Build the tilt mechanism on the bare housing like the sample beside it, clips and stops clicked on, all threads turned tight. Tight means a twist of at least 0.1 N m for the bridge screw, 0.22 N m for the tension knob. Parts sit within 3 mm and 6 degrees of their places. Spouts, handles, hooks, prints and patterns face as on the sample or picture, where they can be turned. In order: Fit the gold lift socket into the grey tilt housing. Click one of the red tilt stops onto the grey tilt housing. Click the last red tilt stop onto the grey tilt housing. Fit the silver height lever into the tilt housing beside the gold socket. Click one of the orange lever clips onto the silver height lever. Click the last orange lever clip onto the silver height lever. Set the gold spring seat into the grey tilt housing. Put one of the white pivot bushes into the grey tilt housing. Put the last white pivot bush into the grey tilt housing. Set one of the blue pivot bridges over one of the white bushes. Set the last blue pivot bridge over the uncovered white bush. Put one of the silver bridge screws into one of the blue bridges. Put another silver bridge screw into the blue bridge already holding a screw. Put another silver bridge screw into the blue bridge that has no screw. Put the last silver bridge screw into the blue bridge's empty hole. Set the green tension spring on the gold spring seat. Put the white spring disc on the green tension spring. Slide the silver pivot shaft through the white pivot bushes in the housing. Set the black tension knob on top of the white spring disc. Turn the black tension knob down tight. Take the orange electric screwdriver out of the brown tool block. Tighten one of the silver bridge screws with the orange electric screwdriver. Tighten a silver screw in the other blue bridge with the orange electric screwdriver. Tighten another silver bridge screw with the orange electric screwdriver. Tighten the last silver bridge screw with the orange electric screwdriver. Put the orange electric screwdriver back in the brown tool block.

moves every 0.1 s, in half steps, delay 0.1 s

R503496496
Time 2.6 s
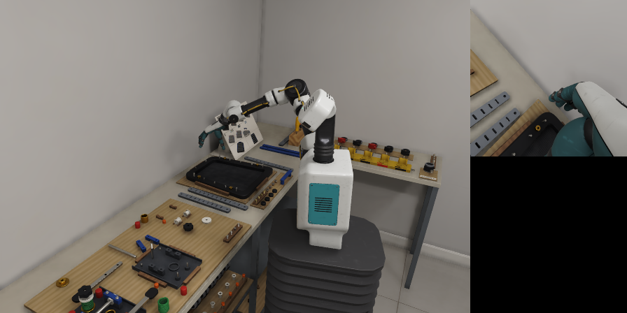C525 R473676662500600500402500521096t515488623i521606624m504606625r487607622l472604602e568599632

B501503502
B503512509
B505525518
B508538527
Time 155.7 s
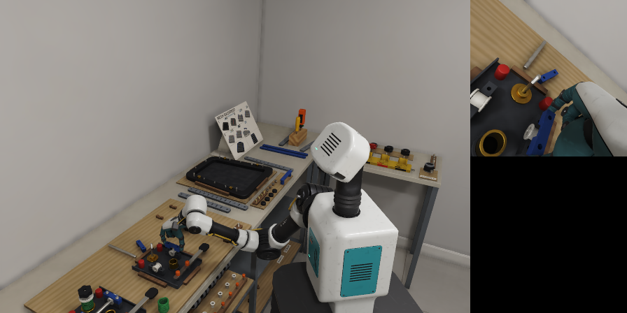C525 R443724531500600500411500546043t515507625i515583626m506545563r490542556l478542551e534715522

R500508498
R502508498
R502508498
R502508498
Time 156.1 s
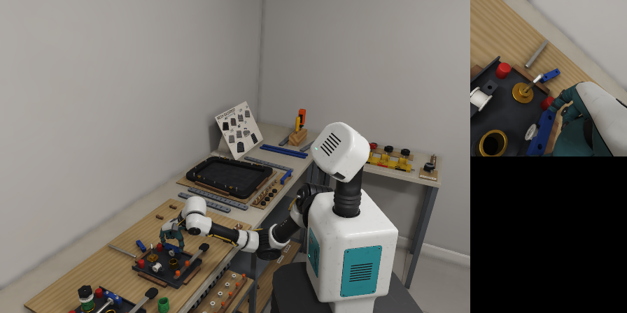C525 R442726531500600500411500546043t515507625i515583626m506545563r490542556l478542551e535716522

R502506498
hold
R502498498
hold
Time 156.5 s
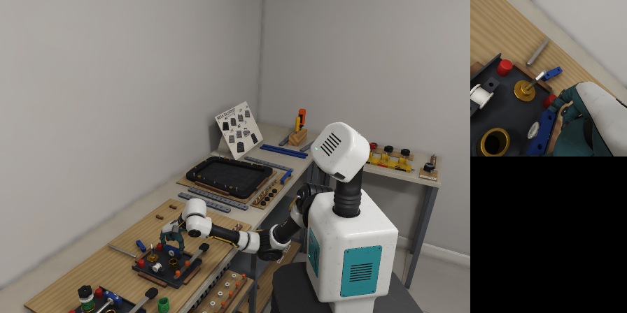C525 R442728531500600500411500546043t515507625i515583626m506545563r490542556l478542551e536716522

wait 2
Rt501516499i501485498r500501500
Rt500507500i500494500
Rt500499500i500501500r500499500
Rt500497500i500503500r500499500
Rt500495500i500504500
Rt500494500i500508500m500499504r500499504l500498503
Rt500497500i500506500m500499506l500499503
Rt499500500m500500506r500499507l501498506
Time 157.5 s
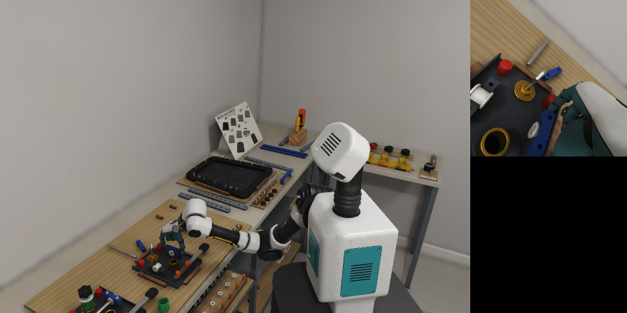C525 R442728531500600500411500546050t515501625i515589626m506545563r490541557l478542551e536716522

Rt500501500m500500506l501499503
R500488498t500501500m500500506r500500504
R500478498r500500502l500500502
R489460502500502500500r500500502
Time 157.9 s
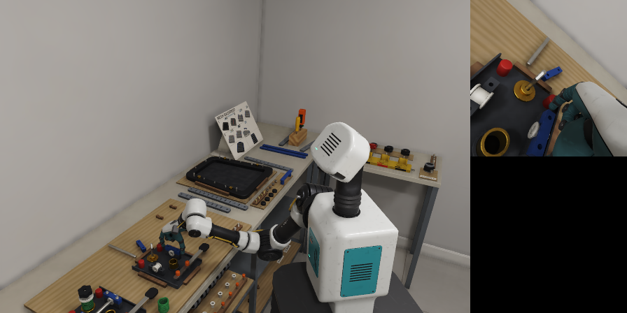C525 R442728531500600500411500546052t515501625i515592625m506544572r490540563l478540556e536716522

R476446508500504500500r500500502
R454450516500514500500l500500502
R439466523500526500500
R421492528500534500500l501500501
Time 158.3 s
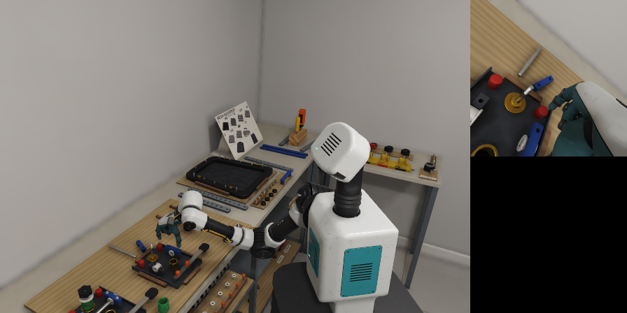C525 R438720533500600500413500549052t515501625i515592625m506544574r490540566l478540558e528713521

R410508532502536502500
R408522533502534500500
R410530534502532500500
R421536530502528502500
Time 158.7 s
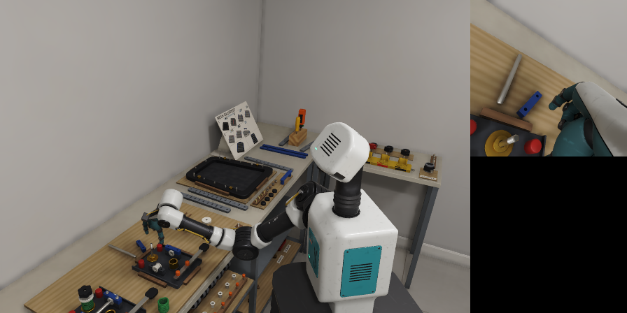C525 R421721539501600499426501567052t515501625i515592625m506544574r490540566l479540559e511706511

R439540523502526502500
R460536515502520502500
R480530506
R496518501
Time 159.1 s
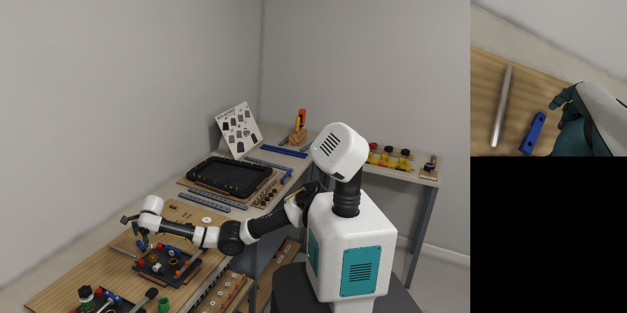C525 R408728544501600499438501579052t515501625i515592625m506544574r490540566l479540559e500696506

hold
R502500498
hold
hold
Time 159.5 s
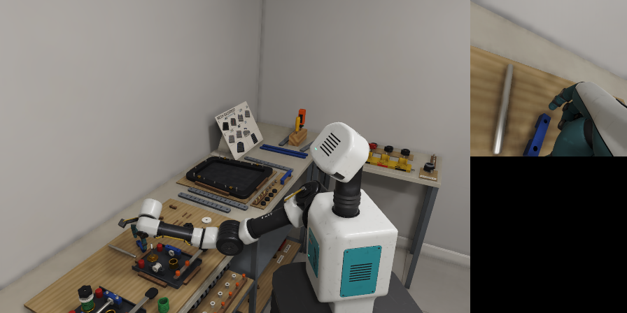C525 R407731544500600500440500580052t515501625i515592625m506544574r490540566l479540559e500695505

R502504502
R501512506500502500500
R498512512
R495506513
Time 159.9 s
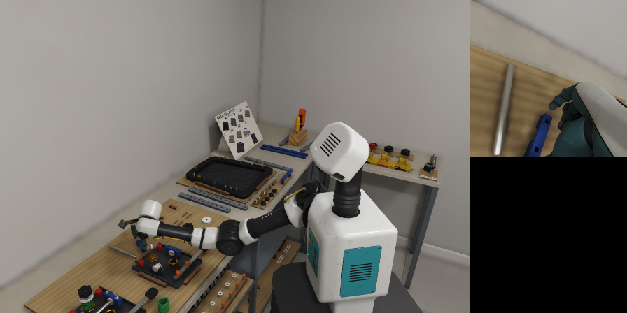C525 R407733545500600500440500580052t515501625i515592625m506544574r490540566l479540559e500695505

R496506511
R497510506
R500506502
hold
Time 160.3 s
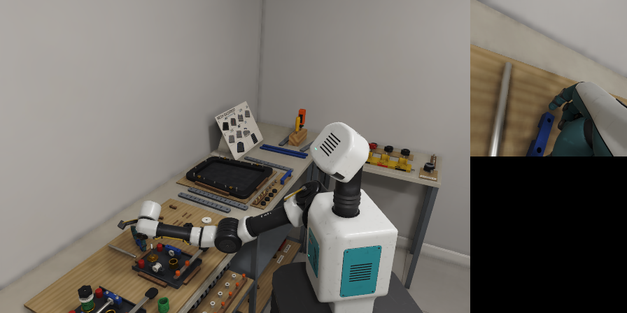C525 R405735547500600500440500580052t515501625i515592625m506544574r490540566l479540559e498693506

hold
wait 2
Rt500504500i500495500
hold
Rt500504500i500495500
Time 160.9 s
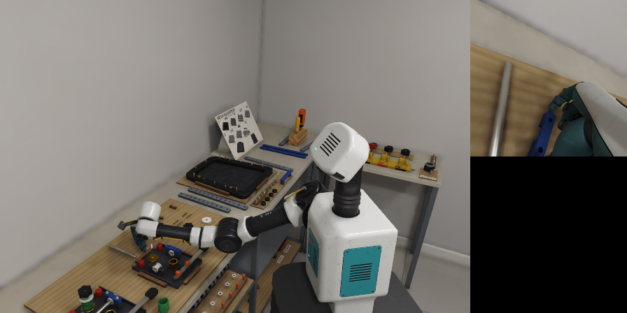C525 R405736547500600500440500580051t515502625i515591625m506544574r490540566l479540559e498693505

Rt500504500i500495500
Rt500504500i500495500
Rt500504500i500495500
Rt500505500i500495500
Rt501511500i501489500m500500497r500500497l500500498
R502494498t501518499i501482499
R502484498m500500497r500500497l501500497
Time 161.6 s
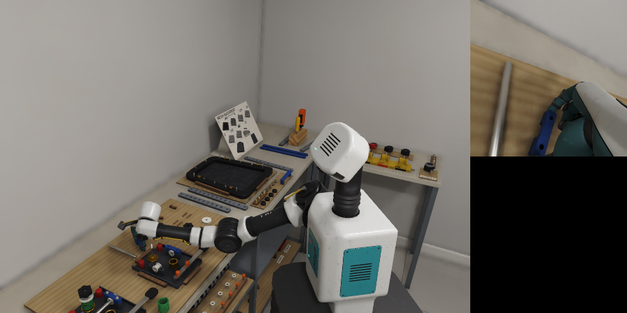C525 R405736547500600500440500580043t515506624i515584625m506544573r490540565l479540559e498693505

R503468496t500519499i501482498m500500497r500500497
R508438491m500500497l501501498
R514414480m500500497r500500497l500500498
R528404461500490500500t501519499m500500497r500500497l500500498
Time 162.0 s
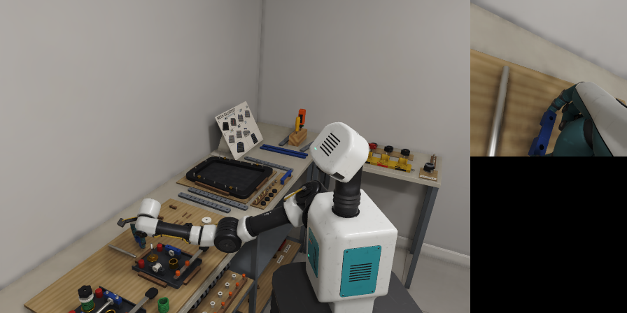C525 R406731547500600500440500580042t515507624i515583626m506544569r490540562l479540556e498693506

R541410437500478500500
R555432415500470500500m500500497r500501497l500501498
R564450402500466500500
R569468395500464498500
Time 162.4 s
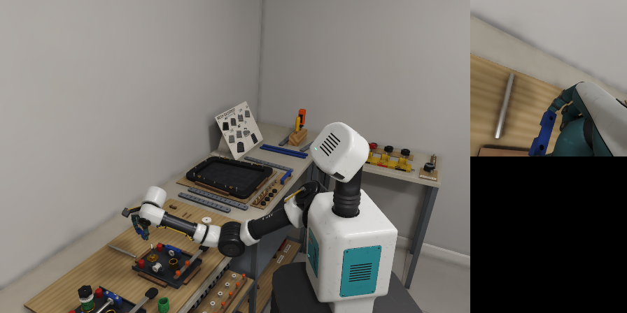C525 R412714536499600500432499573042t515507625i515583626m506544566r490540559l479540553e502698505

R569478393500462498500m500501498r500501499l500501498
R561498404500464498500
R553518416498468500500
R540544439498478500500r499501499
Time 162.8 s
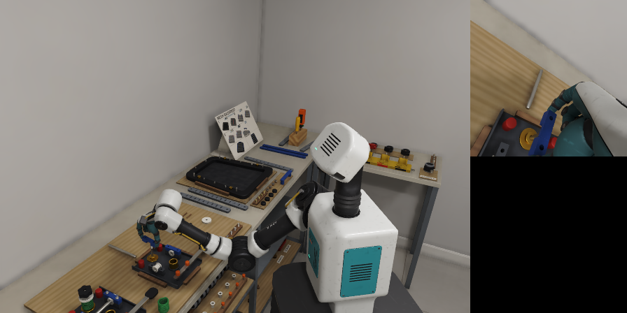C525 R425710517499600501416499555043t515507625i515583626m506545563r490542557l478542551e510708497

R526560458
R514560478
R506544489
R505522497
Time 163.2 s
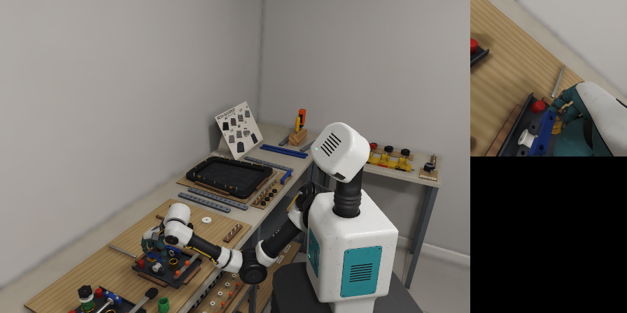C525 R430721508499600500411499547043t515507625i515583626m506545563r490542556l478542551e519715492

hold
R502498498
hold
hold
hold
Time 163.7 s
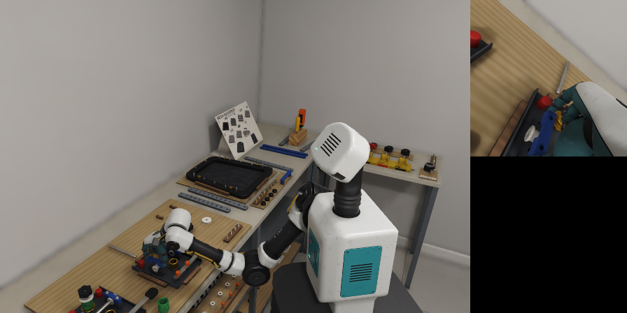C525 R430724508499600500412500547043t515507625i515583626m506545563r490542556l478542551e521716492

hold
R502500498
R500504498
R501508496500500498500
R501506496
R502506498
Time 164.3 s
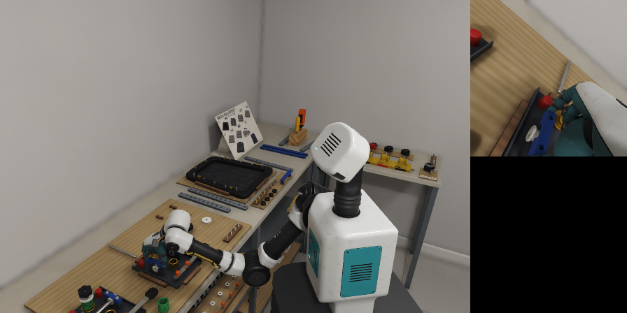C525 R430726508500600500412500547043t515507625i515583626m506545563r490542556l478542551e521717492

R502508498
R502508498
R502506498
R502502498
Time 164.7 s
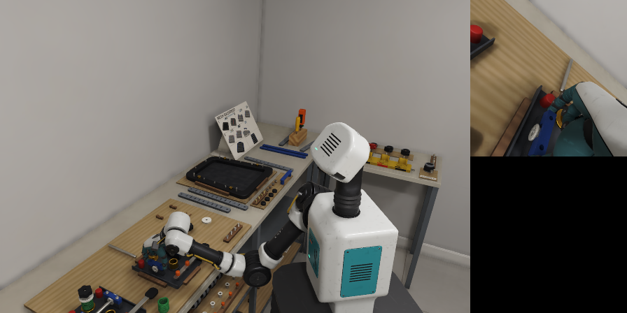C525 R430727508500600500412500547043t515507625i515583626m506545563r490542556l478542551e522717492

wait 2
Rt501515499i501486499
Rt500506500i500495500
Rt500499500i500501500
Rt500497500i500503500
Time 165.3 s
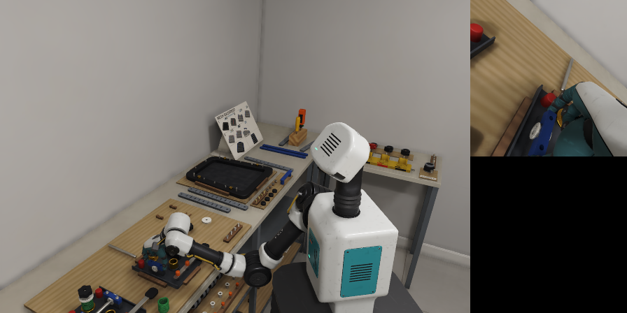C525 R430728508500600500412500547044t514506624i515584626m506545563r490542556l478542551e522717492

Rt500495500i500504500
hold
Rt500499500i500504500m500499503r500499502l500499501
Rm500499507r501497503l501498505
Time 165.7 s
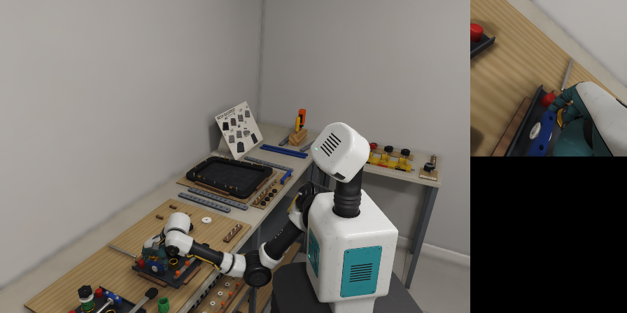C525 R430728508500600500412500547050t514502624i515588626m506545563r490542556l478542551e522717492

Rm500498507r500498506l500499504
R502486498m500499507r500499504l501498504
R502474498m500500505r500500503l500499504
R502466498r500500502l501499504
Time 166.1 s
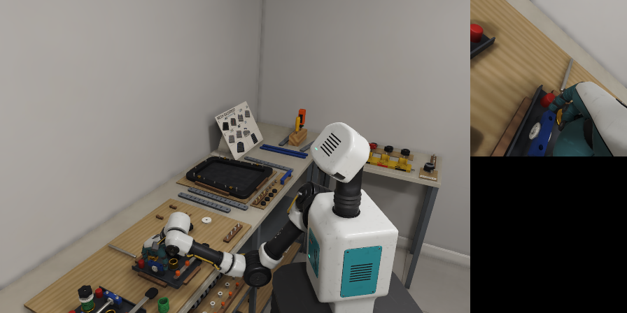C525 R430727508500600500412500547049t514502624i515590626m506543571r490540562l478539556e522717492

R502466498r500500502
R502476498r500500502
Rm500500501r500500502l500500501
Rr500500502
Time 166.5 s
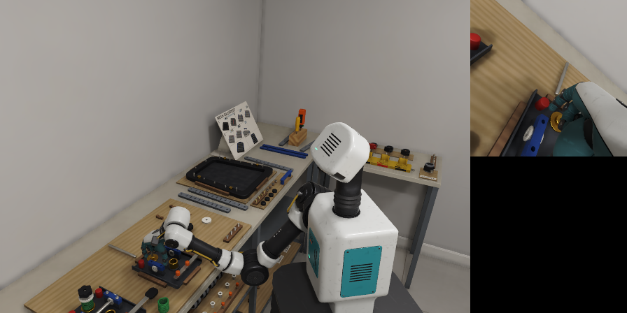C525 R430722508500600500412500547050t514502624i515590626m506544574r490540564l479539559e520716492

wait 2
Ri501501500
Rt501497500i502505500m499500509
Rt501492500i505510500m498510531
Rt500488499i506511499m499538546
Rt500489499i507510499m500554540
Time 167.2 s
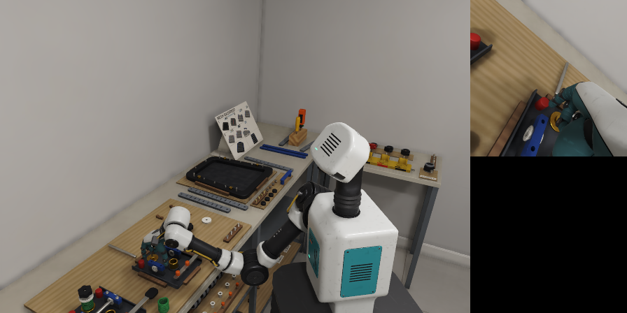C525 R430722508500600500412500547061t515497625i518598626m505547596r490540566l479539560e520716492

Rt500493499m502546520
Rm502528503
Rm501514499
hold
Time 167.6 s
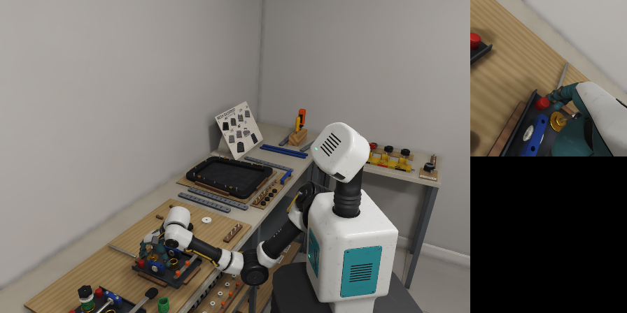C525 R430722508500600500412500547096t515488623i524606624m506601626r490540566l479539560e520716492

Rt500510501i500486501m500489500
Rt500516501i500484501m500488500
Rt500515501i500487501m500489500
Rt500512500i500489500m500488500
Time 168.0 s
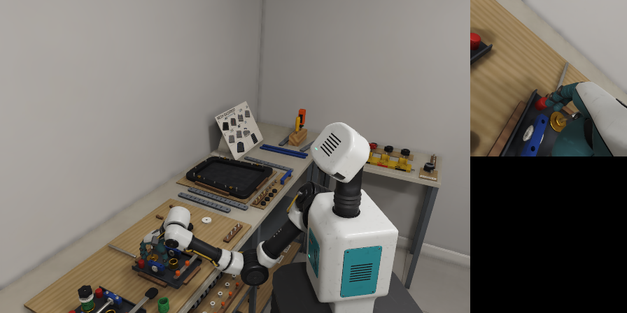C525 R430722508500600500412500547078t515500624i524592625m506594625r490540566l479539560e520716492

Rt500513500i500488500m500488500
Rt500513500i500490500m500488500
Rt500511500i500488500m500488500
Rt500510500i500488500m500488500
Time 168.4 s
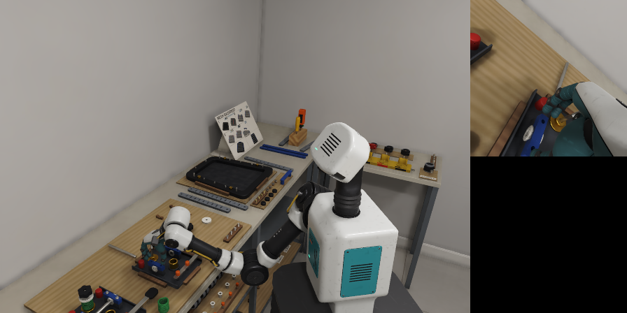C525 R430722508500600500412500547053t515513624i524580626m506582626r490540566l479539560e520716492

Rt500509500i500487500m500487500
Rt500509500i500494500m500494500
Rt500503500i500496500m500494500
Rt500504500
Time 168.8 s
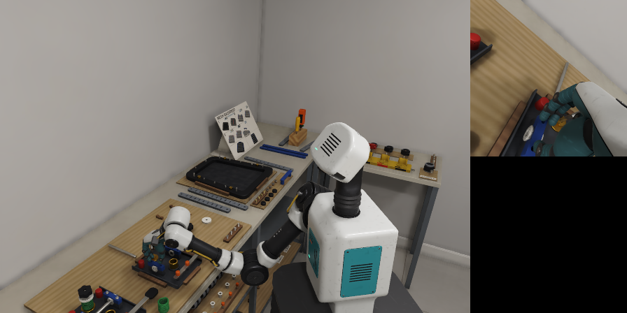C525 R430722508500600500412500547026t515526625i524566626m506568626r490540566l479539560e520716492

Rt500503499i500497499m500497499
Rt500503500i500499500m500499500
R500492500t500501500
R498482508i500501500
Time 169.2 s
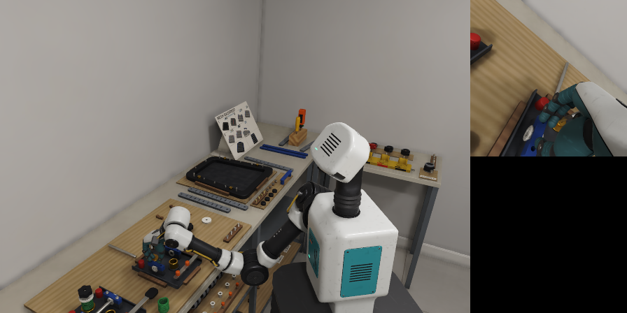C525 R430722508500600500412500547021t515529624i524564625m506564625r490540566l479539560e520716492

R497474514
R499472518502502502500
R499478516
R500486508500502500500
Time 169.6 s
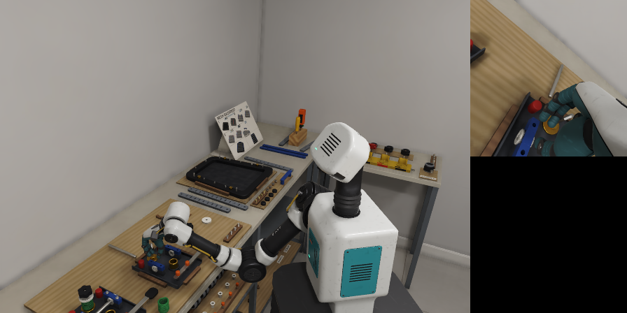C525 R430719511500600500412500547021t515529624i524565625m506565626r490540566l479539560e518714494

hold
hold
hold
B499501497
B497502488
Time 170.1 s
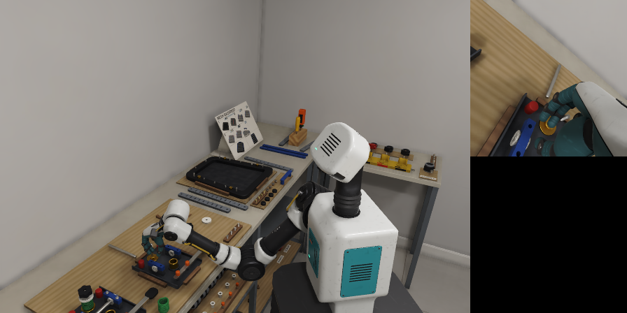C525 R429718512500600500412500548021t515529624i524565625m506565626r490540566l479539560e517714495

B494505473
B491509458
B489512445
B487513435
